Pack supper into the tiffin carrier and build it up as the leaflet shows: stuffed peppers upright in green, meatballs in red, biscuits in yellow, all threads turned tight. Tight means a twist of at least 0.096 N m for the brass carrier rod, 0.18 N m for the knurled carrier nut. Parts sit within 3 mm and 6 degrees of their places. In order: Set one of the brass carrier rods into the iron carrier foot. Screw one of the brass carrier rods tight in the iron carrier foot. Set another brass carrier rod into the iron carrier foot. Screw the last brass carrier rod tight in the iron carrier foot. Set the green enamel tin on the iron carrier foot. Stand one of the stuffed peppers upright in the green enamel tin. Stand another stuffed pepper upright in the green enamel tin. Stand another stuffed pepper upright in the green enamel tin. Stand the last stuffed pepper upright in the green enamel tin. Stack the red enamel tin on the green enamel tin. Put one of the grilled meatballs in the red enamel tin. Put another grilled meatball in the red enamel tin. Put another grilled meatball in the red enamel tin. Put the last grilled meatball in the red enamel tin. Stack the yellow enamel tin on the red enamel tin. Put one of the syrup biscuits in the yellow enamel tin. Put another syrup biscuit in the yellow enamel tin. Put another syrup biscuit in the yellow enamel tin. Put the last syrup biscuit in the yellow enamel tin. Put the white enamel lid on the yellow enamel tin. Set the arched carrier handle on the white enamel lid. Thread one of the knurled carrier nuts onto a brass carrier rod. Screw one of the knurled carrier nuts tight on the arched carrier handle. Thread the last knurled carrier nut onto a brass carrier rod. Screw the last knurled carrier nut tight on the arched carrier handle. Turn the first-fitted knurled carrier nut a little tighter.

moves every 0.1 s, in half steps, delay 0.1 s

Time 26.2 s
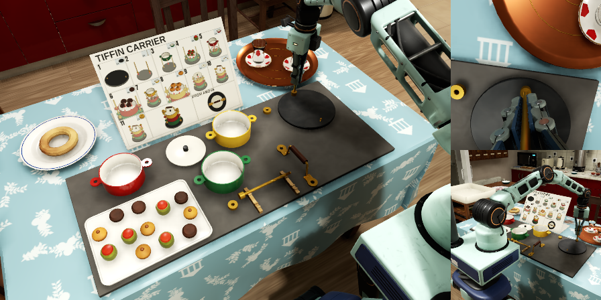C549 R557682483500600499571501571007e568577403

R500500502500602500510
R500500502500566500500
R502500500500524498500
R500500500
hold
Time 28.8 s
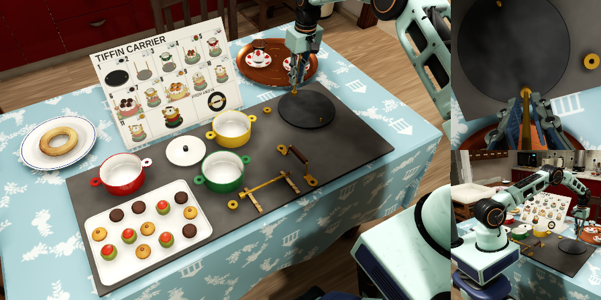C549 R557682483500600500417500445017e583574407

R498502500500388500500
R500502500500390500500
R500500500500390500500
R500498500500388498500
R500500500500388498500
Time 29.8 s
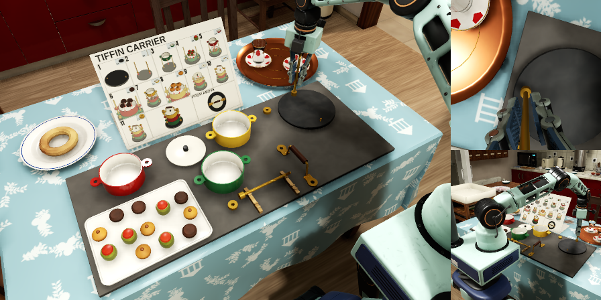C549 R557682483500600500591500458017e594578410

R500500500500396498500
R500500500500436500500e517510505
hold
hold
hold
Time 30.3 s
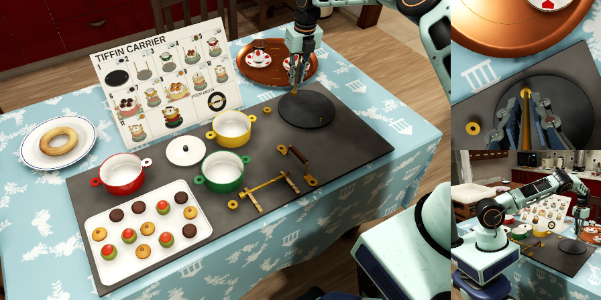C549 R557682483500600500596500528017e598580411

R498500500500500500483
hold
hold
R498500500
hold
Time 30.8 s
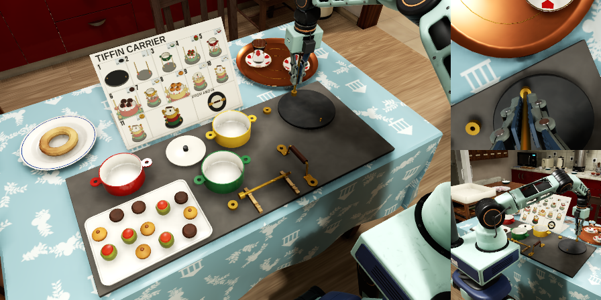C549 R557682483500600500596500528007e598580411

hold
R498500500500508500500
R498500500500548500500
R498500500500590500500
R498500500500608500500
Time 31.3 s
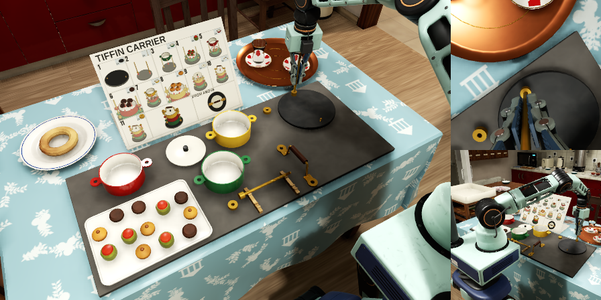C549 R557682483500600500600500504007e597580411

R498500500500612500500
R498500500500612502500
R498500500500610500500
R500500500500612500500
R500500500500612500500
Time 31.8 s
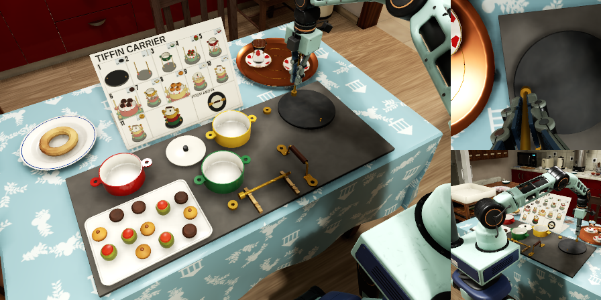C549 R557682483500600500552500415007e592577410

R500500500500612500500
R500500498500610500500
R500500498500610500500
R500500498500612500500
R498500498500612500500
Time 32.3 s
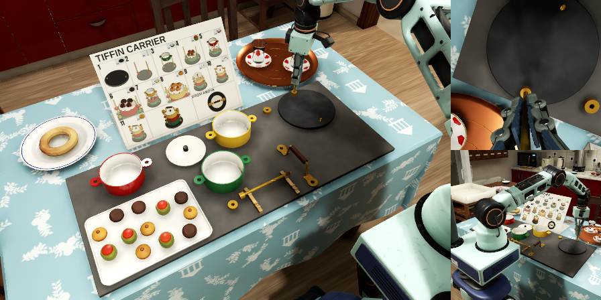C549 R557682483500600500450500413007e586575408

R498500498500610500500
R498500498500610500500
R498500498500610500500
R498500498500614500500
R498500498500612500500
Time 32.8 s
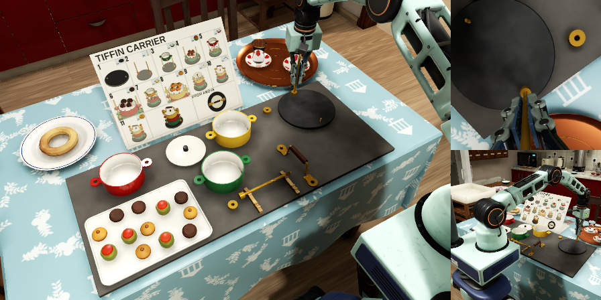C549 R557682483500600500400500490007e580575407

R498500498500610500500
R498500498500612502500
R498500498500612502500
R496500497500612500500
R496500497500610500500
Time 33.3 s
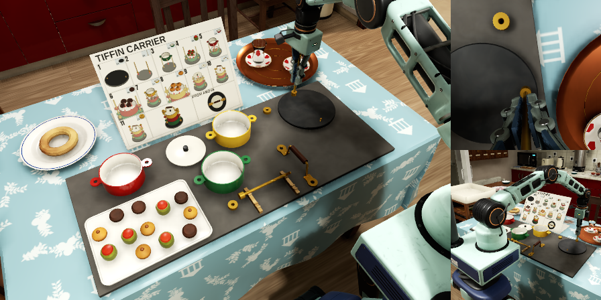C549 R557682483500600500444500583007e575575405

R496500497500612500500
R496500499500612500500
R496500499500612500500
R496500499500612500500
R498500500502612500500
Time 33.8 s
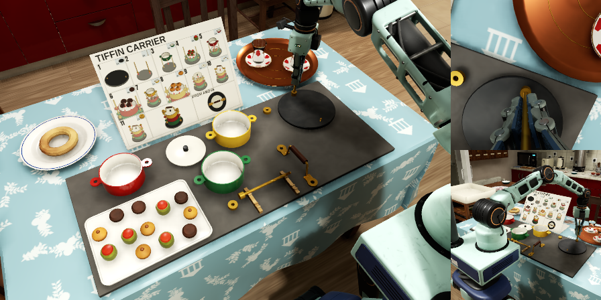C549 R557682483500600499554500584007e569577403

R498500500502612500500
R498500500500604500510
R498500500500562500500
R498500500500522500500
R502500500
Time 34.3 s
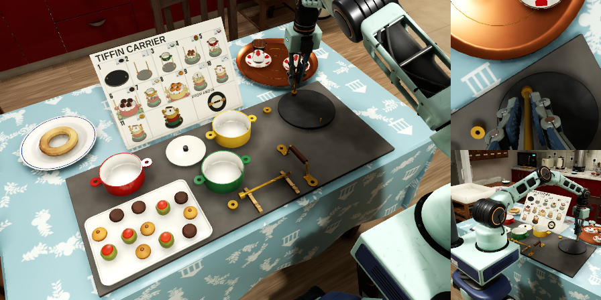C549 R556682483500600500598500520017e564579402

R502500500500500500500
hold
hold
hold
R502504500500478500510
R502506500500454500500
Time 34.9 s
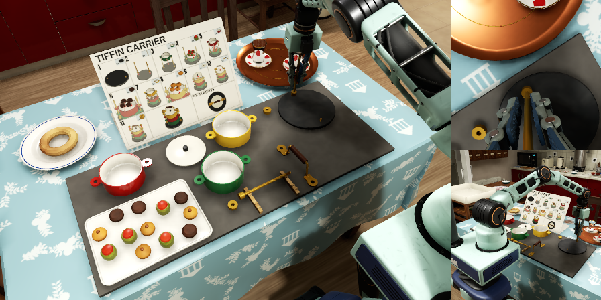C549 R556682483500600500598500518017e564579402

R502506500500432500500
R500504500500414498500
R500504498500408498500
R500506500500406500500
R502506500500408500500
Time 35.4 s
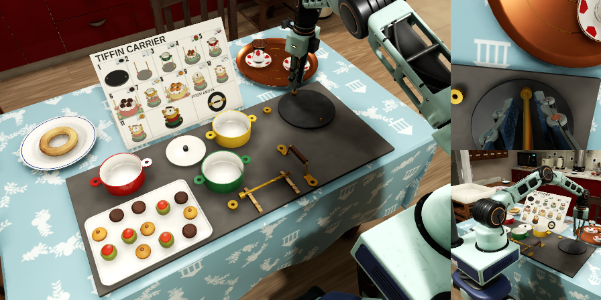C549 R557684483501600500565500576027e567578403

R500504500500408500500
R500504500500406500500
R500506500500408498500
R500512500504408489500
R498516498510408477500
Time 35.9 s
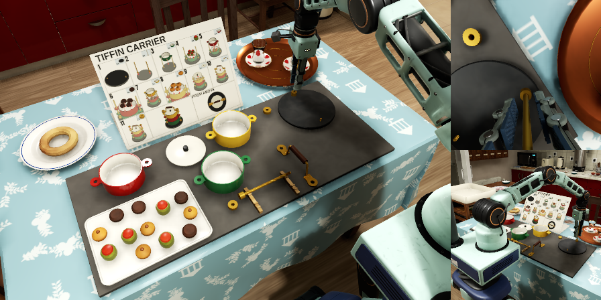C549 R557686483502600501474499597027e572577404

R496518497517406471500e466470472
R498518498526406470500
R499520496532408477500
R497524493536410482500
R501514496535426488500
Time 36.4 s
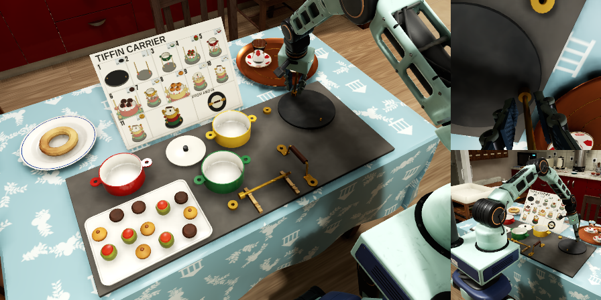C549 R557691482513594532408499539027e564568397

R501514496528446493500
R500510498517470497500
hold
hold
hold
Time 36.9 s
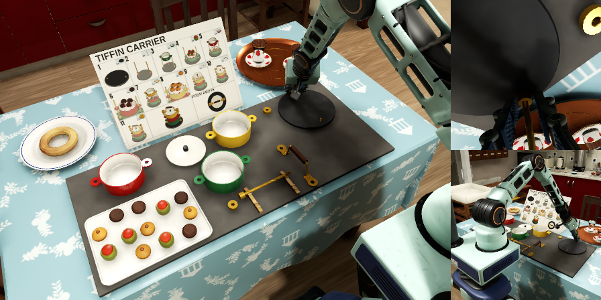C549 R557693482503587550400500506027e561563393

R500504500500502500497
R500506500500502500473
R500504500
hold
hold
R500502500500502500500
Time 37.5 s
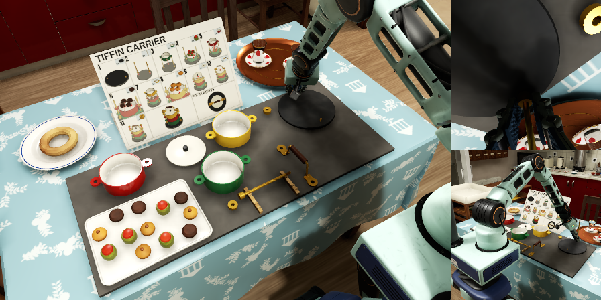C549 R557694482504587550400500507018e560564393

R500502500500516500500
R498502500500534500500
R498502502500544500500
R498502502500548502500
R498502502500546502500
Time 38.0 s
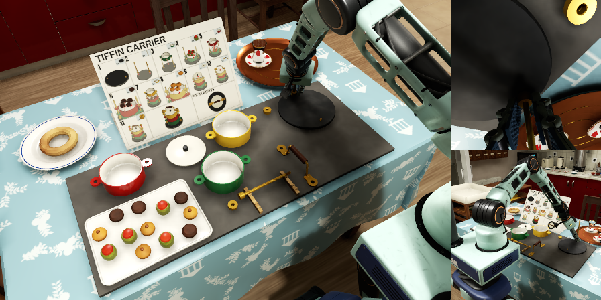C549 R557694482515587548404501528018e551568389

R498502500502540502500
R498500500502524502500
hold
hold
R500500500500510500500
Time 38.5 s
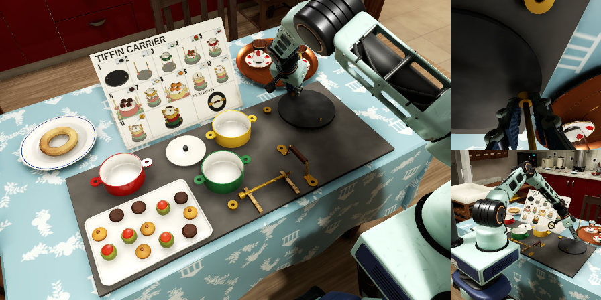C549 R556694482527587542416500554018e545575387

R498500500500520500500
R498500502500526500500
R498500502500524500500
R500500500502514500500
hold
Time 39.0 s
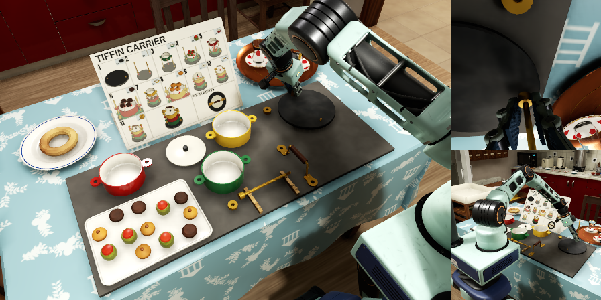C549 R556694482534587536426501568018e543581387

R500500500
hold
R500500500500502502500
R500500500500512502500
R500500502500522500500
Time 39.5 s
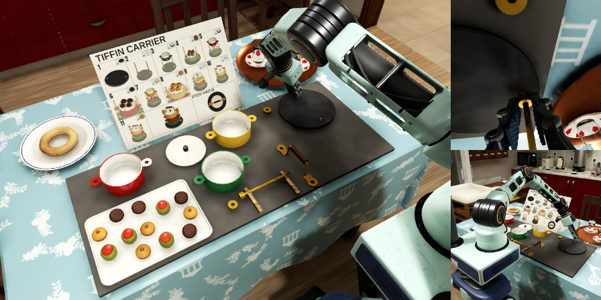C549 R556694482535587536428500569018e542581387

R500500502500524500500
R500500500502524500500
R500500500502516500500
hold
hold
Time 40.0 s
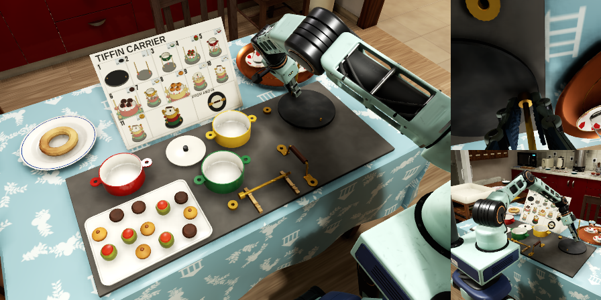C549 R556694482541586529442500581018e542587389

R500500500500500500510
R500500500500500500508
hold
hold
R498498500
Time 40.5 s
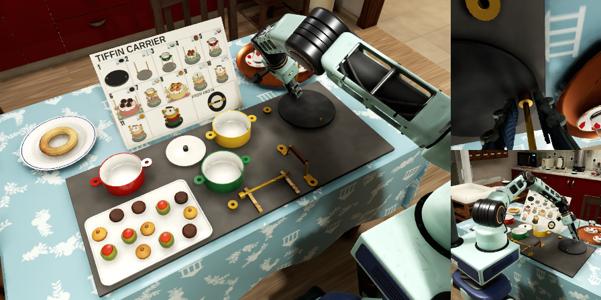C549 R556694482541587529442501581026e542587389

R494478497
R488454490
R475428479499502504500
R465414469497502508500
R451416455492502513500
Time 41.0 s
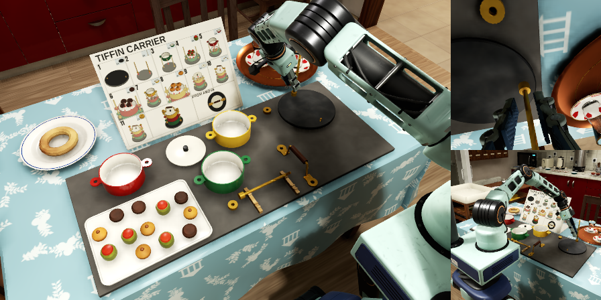C549 R552682479539587529443499582026e541580385

R440430439487502518500
R424448424481502527500
R414466410476504534500
R416482402471504540500
R423492395470504542500
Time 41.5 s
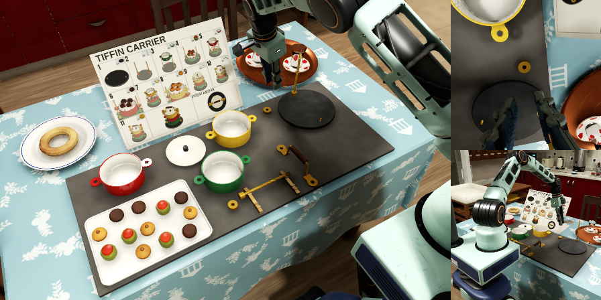C549 R534667462520597516444498583026e546559377

R437496383470506545500
R455502376467506547500
R478508372467504547500
R496512371470504545500
R514516371472504544500
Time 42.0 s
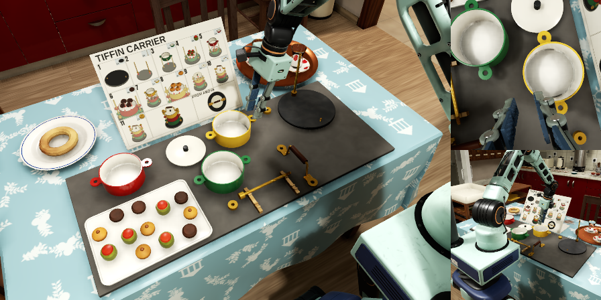C549 R519667430479597490449498586026e562542376

R530520373472504542500
R537524379473504538500
R538528389474502534500
R529544414479502527500
R520558445486502520500
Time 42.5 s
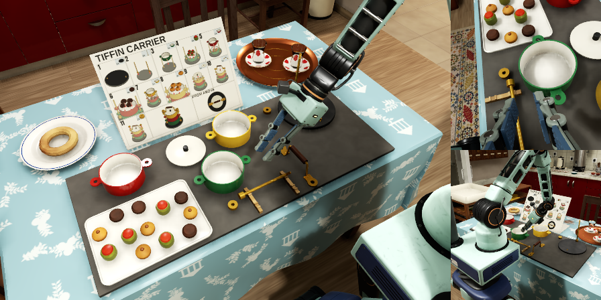C549 R526673394443576470453499588026e584538383

R509562471
R504554489497500504500
R500530498
R502510500
hold
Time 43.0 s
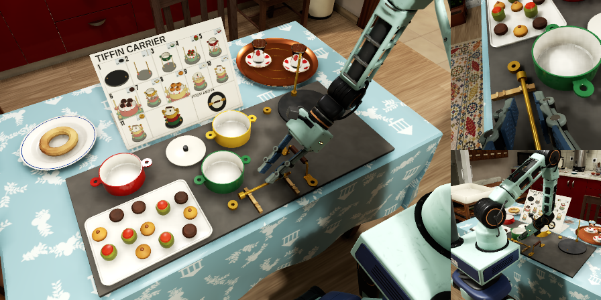C549 R527686389437570468454500589026e590551397

hold
R487510494
R476520486498498498500
R471528483
R474530485500498500500
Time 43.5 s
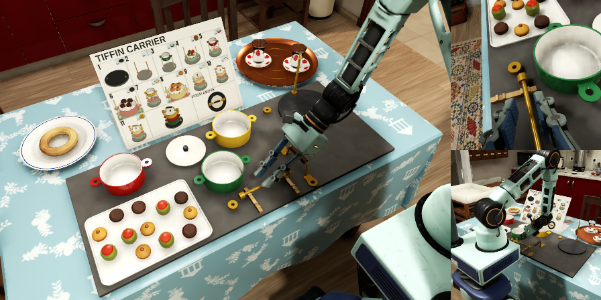C549 R524689387438571466453501588026e588553398

R485534491
R494532497
R500520500
hold
R500500500
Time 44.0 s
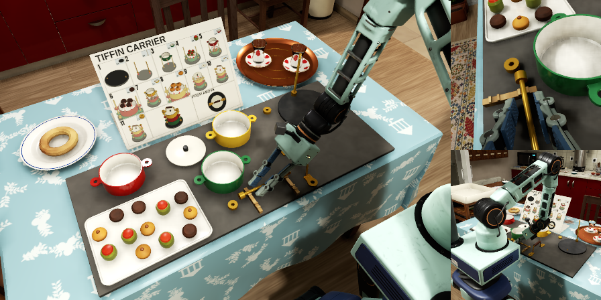C549 R521696385438571466452501588026e586561402

R500500500500500500474
hold
hold
hold
hold
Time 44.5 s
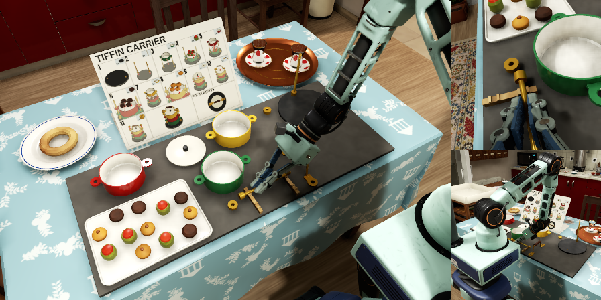C549 R521696385438571466452501588007e586561402

hold
hold
hold
R500478500
R500452500502498500500
R505426507506494501500
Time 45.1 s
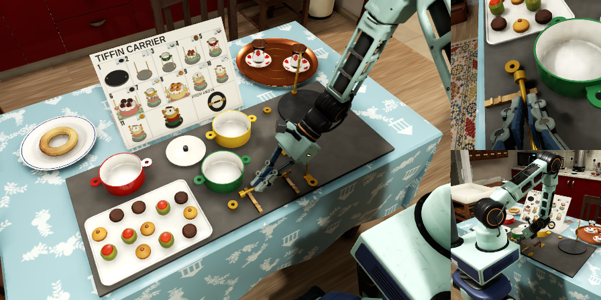C549 R521694385438571466453501588007e586559401

R513410517514486502500
R527412531525474506500
R539430545537460508500
R550452562549450511500
R555472568555444512500
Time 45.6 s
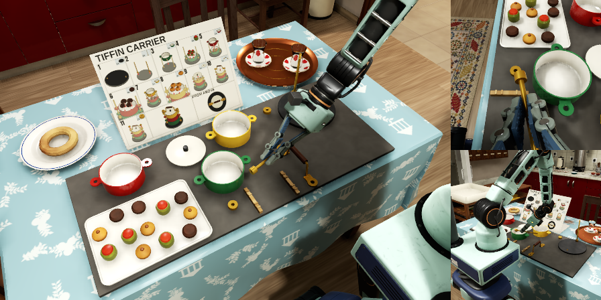C549 R529672394443576470433477571007e589539386

R559486571559442512500
R558492573559442512500
R559494571557442512500
R559494571559442512500
R559494571559444512500
